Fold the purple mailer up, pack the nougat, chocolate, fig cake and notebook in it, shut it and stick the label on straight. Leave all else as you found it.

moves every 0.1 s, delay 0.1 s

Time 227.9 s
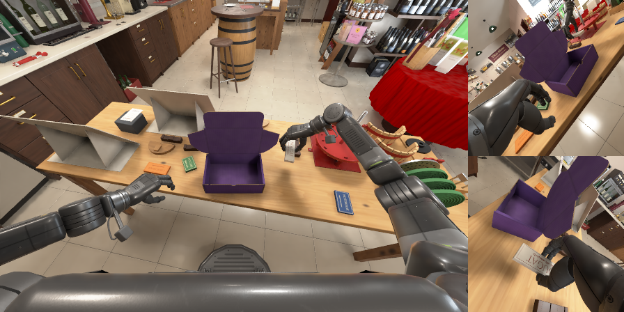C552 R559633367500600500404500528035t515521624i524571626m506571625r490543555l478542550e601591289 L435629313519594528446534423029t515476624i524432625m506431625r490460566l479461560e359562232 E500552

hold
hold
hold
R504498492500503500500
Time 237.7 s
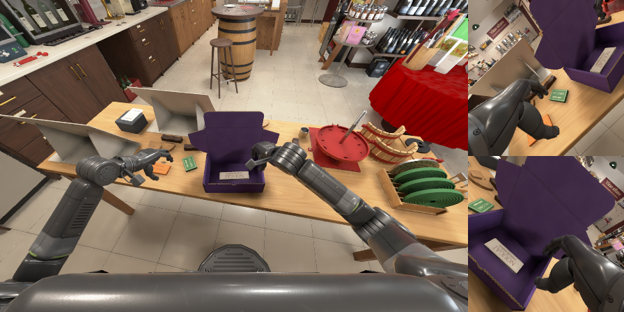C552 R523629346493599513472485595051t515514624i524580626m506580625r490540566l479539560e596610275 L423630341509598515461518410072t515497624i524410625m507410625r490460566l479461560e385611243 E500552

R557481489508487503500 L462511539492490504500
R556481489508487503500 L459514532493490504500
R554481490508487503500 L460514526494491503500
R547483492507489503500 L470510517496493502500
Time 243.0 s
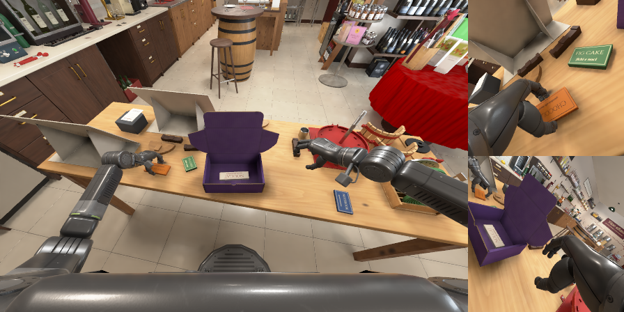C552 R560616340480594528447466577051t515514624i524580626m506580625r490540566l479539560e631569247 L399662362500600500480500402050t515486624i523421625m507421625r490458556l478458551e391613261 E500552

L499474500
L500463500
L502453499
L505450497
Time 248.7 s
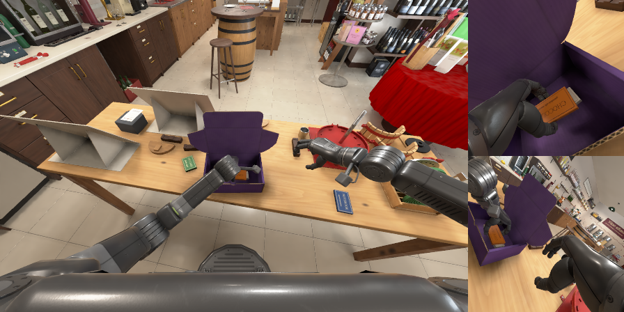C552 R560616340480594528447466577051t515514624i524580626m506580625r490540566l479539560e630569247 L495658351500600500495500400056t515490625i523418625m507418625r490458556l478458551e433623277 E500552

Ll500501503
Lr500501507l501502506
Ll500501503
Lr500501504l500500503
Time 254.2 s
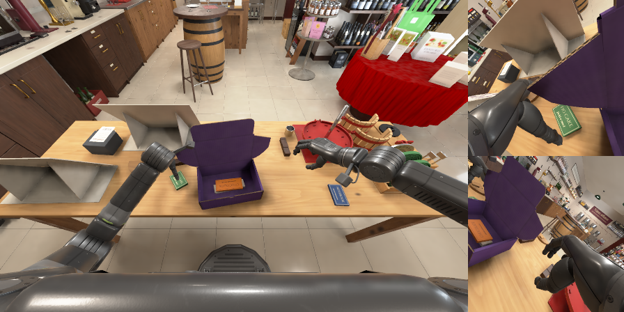C552 R561616339480594528446466577051t515514624i524580626m506580625r490540566l479539560e633568245 L430639344500600500557500418096t515511623i523397625m507394626r490460566l479461559e402618262 E500552

hold
hold
hold
hold
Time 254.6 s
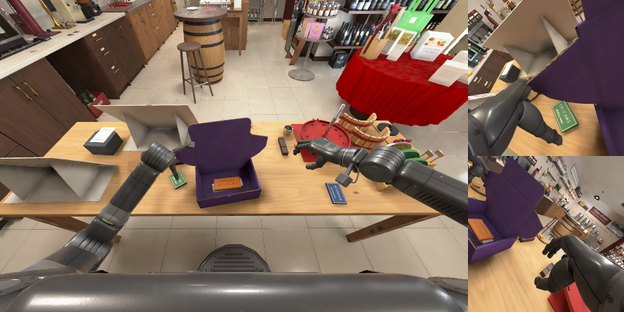C552 R560616340480594528447465577051t515514624i524580626m506580625r490540566l479539560e630569248 L429638345500600500557501418096t515511623i523397625m507394626r490460566l479461559e399618265 E500552

hold
hold
hold
L496496492
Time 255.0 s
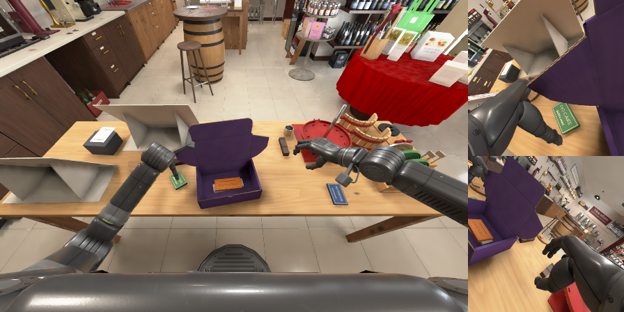C552 R560616340480594528447466577051t515514624i524580626m506580625r490540566l479539560e631569247 L429638345500600500557500418096t515511623i523397625m507394626r490460566l479461559e400618265 E500552

L490492483
L482488470
L478485461
L481487466
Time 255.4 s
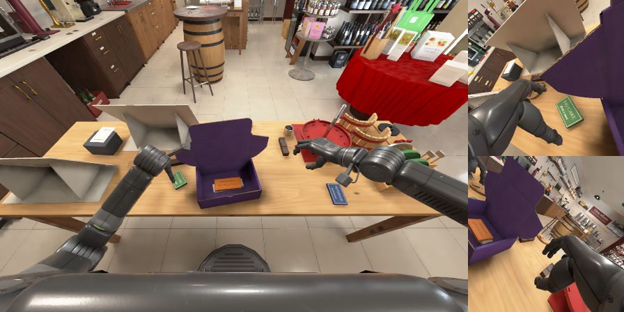C552 R560616340480594528447466577051t515514624i524580626m506580625r490540566l479539560e631569247 L425635337500600501557501418096t515511623i523397625m507394626r490460566l479461559e393616256 E500552

L489492480
L503502508
L516511531
L521514541
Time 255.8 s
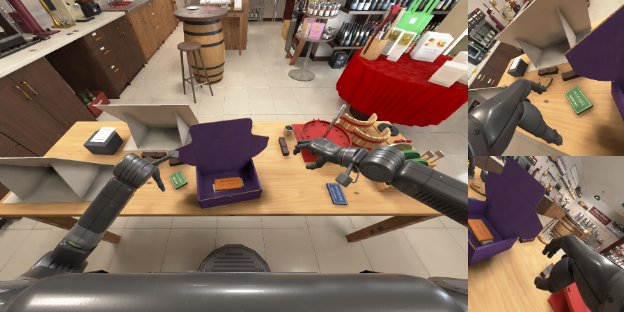C552 R560616340480594528447465577051t515514624i524580626m506580625r490540566l479539560e631569248 L423633333500600501557500418096t515511623i523397625m507394626r490460566l479461559e394617257 E500552

L519512536
L512507522
L505503510
hold
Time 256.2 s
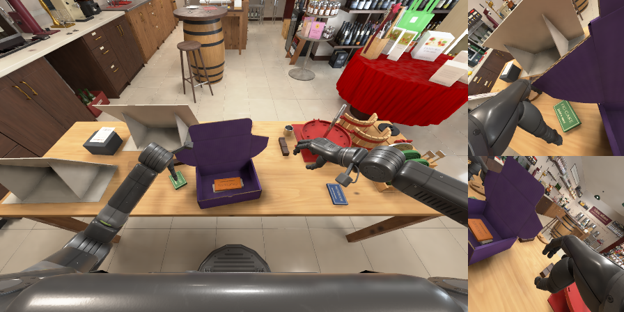C552 R560616340480594528447466577051t515514624i524580626m506580625r490540566l479539560e631569247 L429638345500600500557500418096t515511623i523397625m507394626r490460566l479461559e400618264 E500552

L499500500
hold
hold
L499507499e497499498
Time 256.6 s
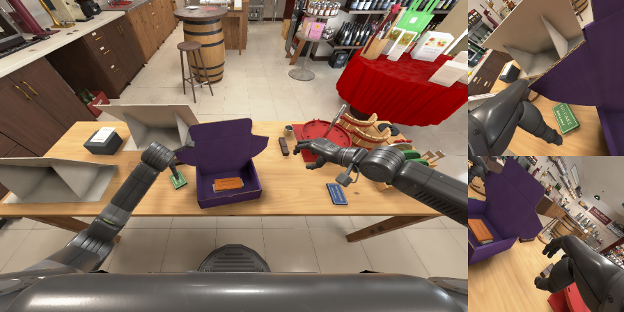C552 R560616340480594528447466577051t515514624i524580626m506580625r490540566l479539560e631569247 L429638345500600500557500418096t515511623i523397625m507394626r490460566l479461559e400618265 E500552

L499515499
L498526498
L498533497
L499536497
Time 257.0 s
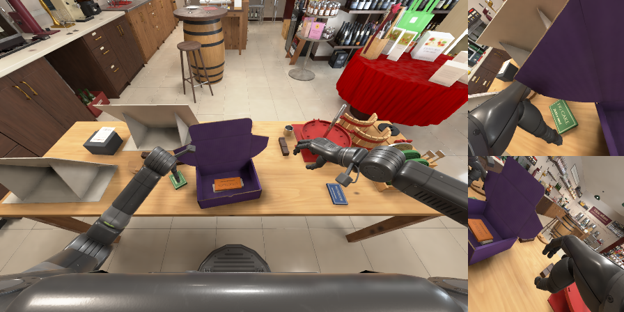C552 R560616340480594528447466577051t515514624i524580626m506580625r490540566l479539560e631569247 L429647345500600500557500418096t515511623i523397625m507394626r490460566l479461559e400619261 E500552

L499533498500501500500
L499528499
L499523500
L499518500
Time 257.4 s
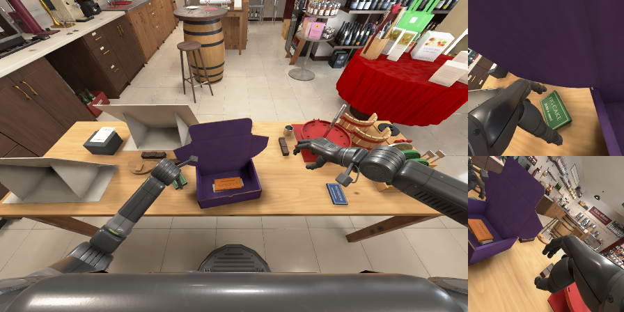C552 R560616340480594528447465577051t515514624i524580626m506580625r490540566l479539560e631569247 L429658344500600500556500417096t515511623i523397625m507394626r490460566l479461559e401621257 E500552

L499512500
L500506500
R499499500 L500502500
hold
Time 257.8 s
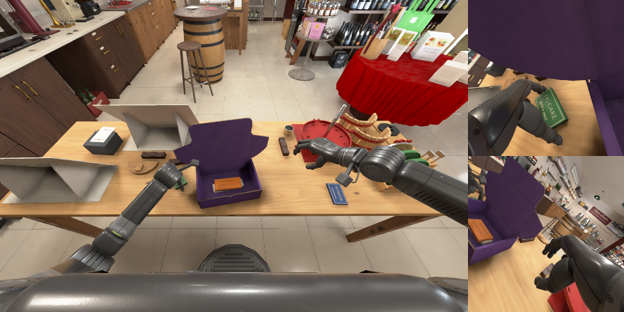C552 R560616340480594528447466577051t515514624i524580626m506580625r490540566l479539560e631569247 L429662344500600500556500417096t515511623i523396625m507394626r490460566l479461559e402622256 E500552

hold
Lt500491501i500504500m500504500
Li500504500
Lt500493501i500498500m500504500
Lt500495500m500505500
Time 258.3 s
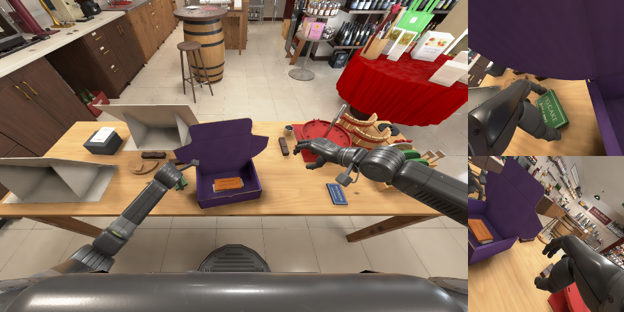C552 R560616340480594528447466577051t515514624i524580626m506580625r490540566l479539560e631569247 L429662344500600500556500417088t515503624i523402627m507398625r490460566l479461559e402622256 E500552

Lt500499500
Lt500501500m500505500
Lm500505500
Lm500505500
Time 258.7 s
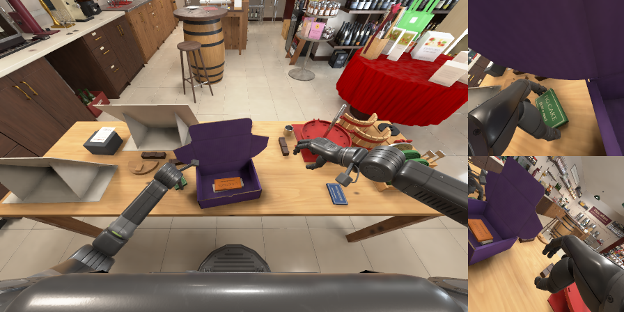C552 R560616340480594528447465577051t515514624i524580626m506580625r490540566l479539560e631569247 L429662344500600500556500417087t515503624i523398625m507403625r490460566l479461559e402622256 E500552

Lm500505500
Lt500498500i500499500m500501500
Lt500493501i500501500m500502500r500500499l500500499
Lt500488501i500504501m500504500r500500497l500500497
Lt500488501i500504501m500505500
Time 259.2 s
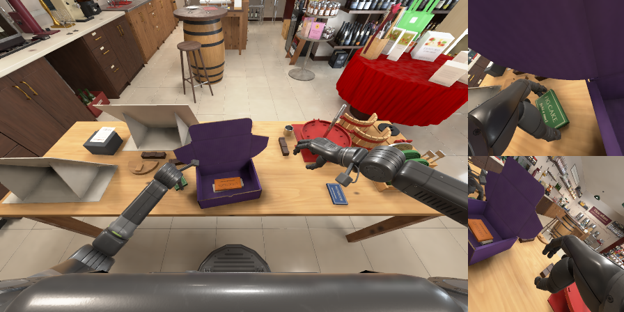C552 R560616340480594528447465577051t515514624i524580626m506580625r490540566l479539560e631569247 L429662344500600500556500417085t515502625i523399626m507405625r490460565l479461559e402622256 E500552

Lt500489501i500504501m500508500r500500497l501500497
Li500503501m500509500r500500497
Lm500510500r500500497l500499498
Lr500500497l500500498
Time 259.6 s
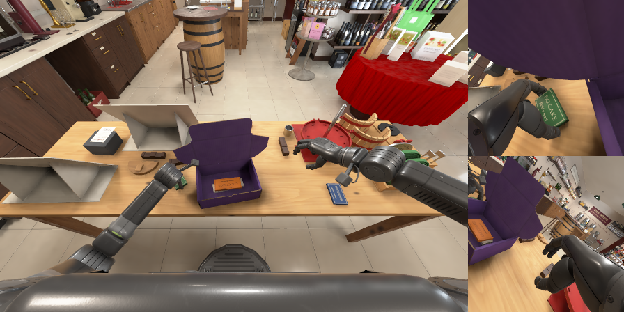C552 R560616340480594528447466577051t515514624i524580626m506580625r490540566l479539560e631569247 L429662344500600500556500417081t515499625i523402627m507405625r490460561l479460555e402622256 E500552

L499499500
L499494500r500499497l500499498
L499486500
L499474500e494494507
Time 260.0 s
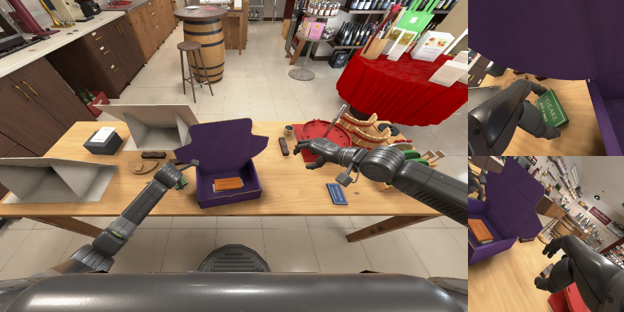C552 R560616340480594528447466577051t515514624i524580626m506580625r490540566l479539560e631569247 L429661344500600500556500417080t515499625i523402627m507406625r491459558l479459553e401621256 E500552

L499464500500501500500t499490500m500508499r499499499l500499499e491492510
L499455499500504500500
L498452497500507500500
L493458490500511500500m500508500r500499499l500500499
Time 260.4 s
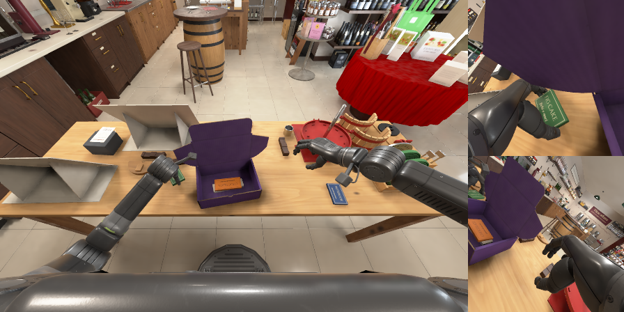C552 R560616340480594528447466577051t515514624i524580626m506580625r490540566l479539560e631569247 L429646344500600500553501415080t515500624i523402627m507406625r490458557l478458551e397618260 E500552

L489469482499515500500
L484479474499518500500
L482485471500520499500
L483488470500521499500
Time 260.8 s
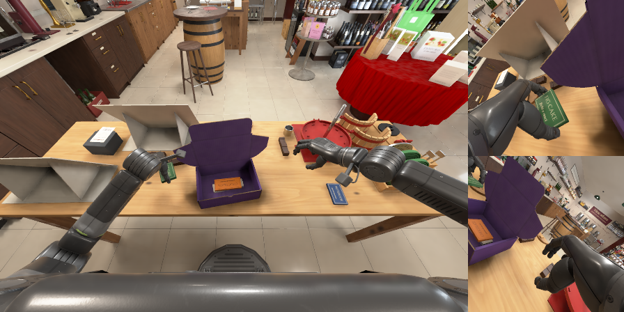C552 R560616340480594528447465577051t515514624i524580626m506580625r490540566l479539560e631569247 L424635336499600500534500406080t515499624i523402627m507405625r490458556l478458551e384610251 E500552

L487489472500521500500
L498492480500521500500e472468477
L510495489500521500500
L522498499500521500500
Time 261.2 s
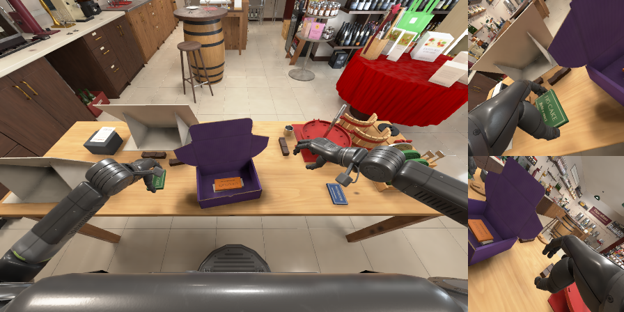C552 R560616340480594528447465577051t515514624i524580626m506580625r490540566l479539560e631569248 L421631327500600501505501400080t515499624i523402627m507405625r490458556l478458551e373599242 E500552

L530501504499521500500
L534502507500520499500
L535502507500520499500
L535502506500521500500
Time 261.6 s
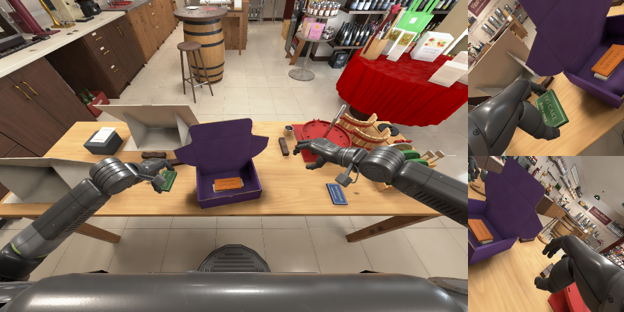C552 R560616340480594528447466577051t515514624i524580626m506580625r490540566l479539560e631569247 L433632328500600500477500403080t515499624i523402627m507405625r490458556l478458551e375601248 E500552

L534501506500521500500
L535501506500521499500
L535501506500521499500
L534502506500521500500
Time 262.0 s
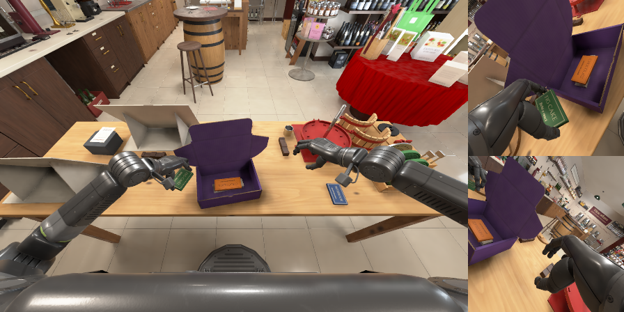C552 R560616340480594528447466577051t515514624i524580626m506580625r490540566l479539560e631569247 L447633330500600500449500414080t515499624i523402627m507405625r490458556l478458551e380604258 E500552

L534502507500521500500
L534502507500520499500
L534501506500520499500
L534501505500521500500
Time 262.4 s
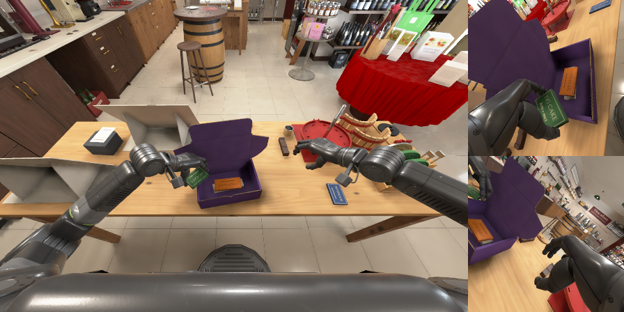C552 R560616340480594528447466577051t515514624i524580626m506580625r490540566l479539560e631569247 L461634332500600500427500432080t515499624i523402627m507405625r490458556l478458551e388607268 E500552

L534501506501521500500
L534501506500521499500
L534502506500520499500
L533502505500520500500
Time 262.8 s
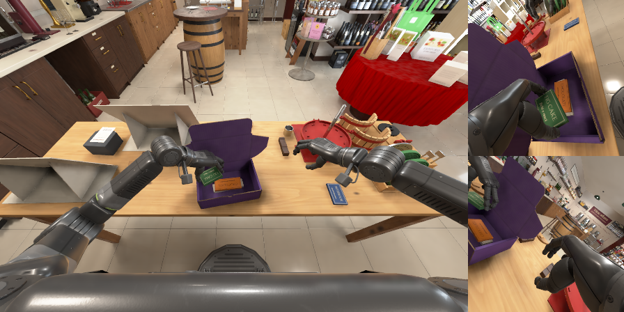C552 R560616340480594528447466577051t515514624i524580626m506580625r490540566l479539560e631569247 L473635335500600500412500453080t515499624i523402627m507405625r490458556l478458551e394608277 E500552

L532505505500519500500
L525513504500516499500
L517524503500511499500
L507532501
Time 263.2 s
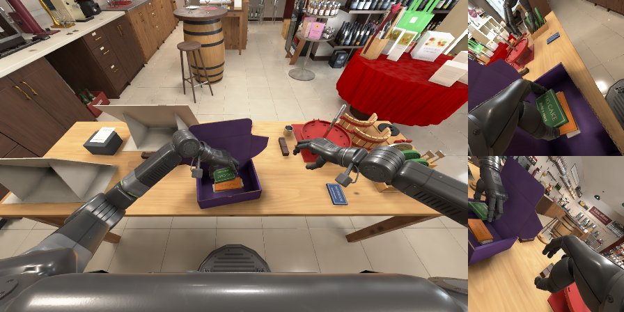C552 R560616340480594528447466577051t515514624i524580626m506580625r490540566l479539560e630569247 L486637337500600500403500477080t515499624i523402627m507405625r490458556l478458551e404608286 E500552

L502534499
L499530499501500500500
L499521500
L499511500
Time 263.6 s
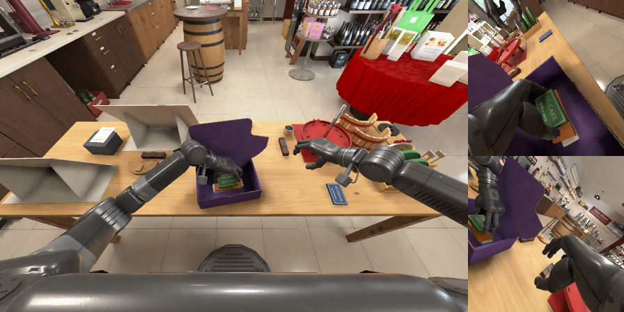C552 R560616340480594528447466577051t515514624i524580626m506580625r490540566l479539560e631569247 L488652337500600500402500482080t515499624i523402627m507405625r490458556l478458551e408612283 E500552

L499505499
hold
L499500500
hold
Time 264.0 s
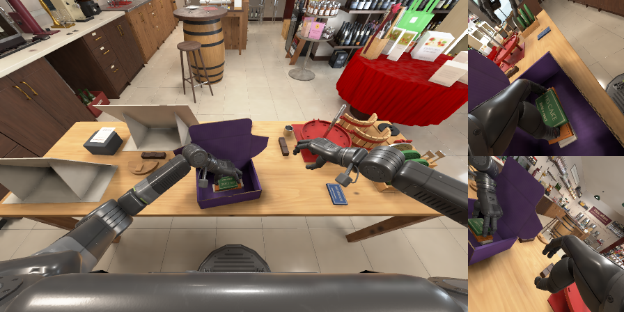C552 R560616340480594528447466577051t515514624i524580626m506580625r490540566l479539560e630569247 L488654337500600500402500482080t515499624i523402627m507405625r490458556l478458551e408612283 E500552

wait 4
L499498499
hold
L498498499
hold
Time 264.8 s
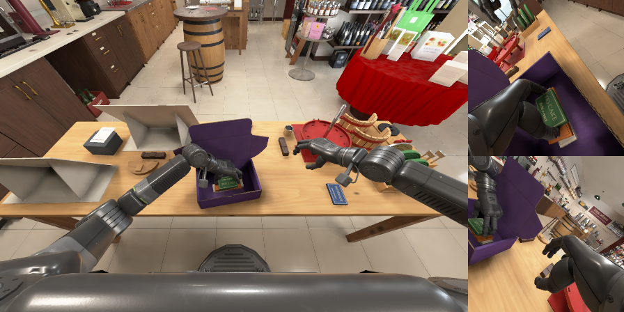C552 R560616340480594528447466577051t515514624i524580626m506580625r490540566l479539560e630569247 L488654337500600500402500482080t515499624i523402627m507405625r490458556l478458551e408612283 E500552

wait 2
L499500500
L499502500
L500504500
L500505499
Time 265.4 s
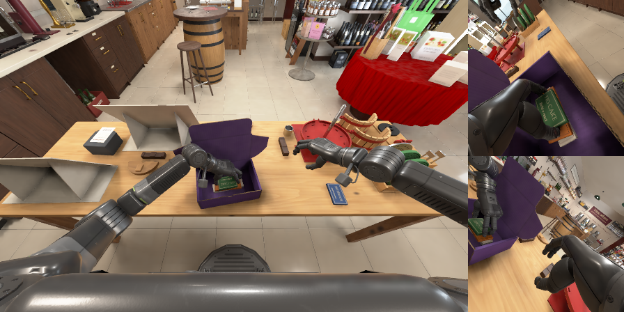C552 R560616340480594528447466577051t515514624i524580626m506580625r490540566l479539560e630569247 L488654337500600500402500482080t515499624i523402627m507405625r490458556l478458551e408612282 E500552

L499505499t501490501i499500500r500499500
L499505499
L499499499m500507500
hold
